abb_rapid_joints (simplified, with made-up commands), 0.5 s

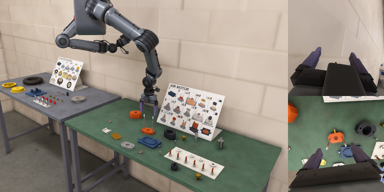R joints 60 41 -116 93 -44 -25 -91, 338 -240 999, 0 0 -100, 75 -66 0, 90. L joints -52 -6 1 138 -7 35 -4, 328 233 1445, 86 0 51, 0 -100 0, 94. Torso joints 787. Base. Camera 13 -1630 1640, 19 92 -35, 98 -20 2
T_ROB_R: MoveAbsJ [59.6,40.5,-116.3,92.9,-43.5,-24.8,-91.4], v10, fine, tool0;
T_ROB_R: g_MoveTo 90.0;
T_ROB_L: MoveAbsJ [-52.2,-6.1,1.2,137.9,-7.5,35.0,-4.1], v10, fine, tool0;
T_ROB_L: g_MoveTo 94.0;
Set_torso [786.5];
Set_base [0.0,0.0,0.0];

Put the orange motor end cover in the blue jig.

T_ROB_R: MoveAbsJ [56.2,37.3,-116.9,85.7,-39.7,-23.1,-94.3], v80, fine, tool0;
T_ROB_R: g_MoveTo 50.0;
